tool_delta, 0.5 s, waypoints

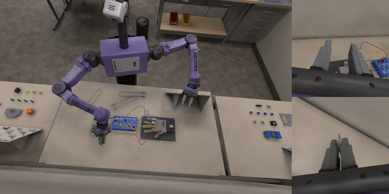R -236 966 164, -8 73 -68, -79 -46 -40, 10. L 322 841 395, -37 24 -90, -93 0 38, 36. Base. Camera 1960, 5 88 47, 100 -6 0

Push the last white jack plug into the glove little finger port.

R534417435512513412490 L500500500 B500500500
